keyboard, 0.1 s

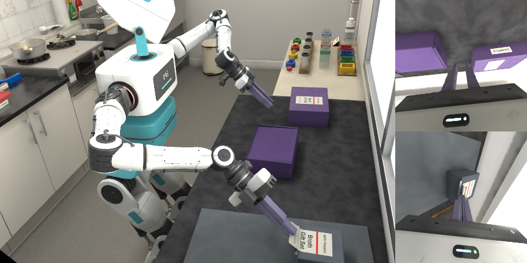R 182 723 691, 64 62 -46, 62 -77 -18, 0. L 240 693 1369, 67 72 -18, 24 1 97, 24. Base. Camera 832, -4 51 86, 100 8 0

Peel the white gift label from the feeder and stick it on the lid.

R> a3 r6 w1 x1
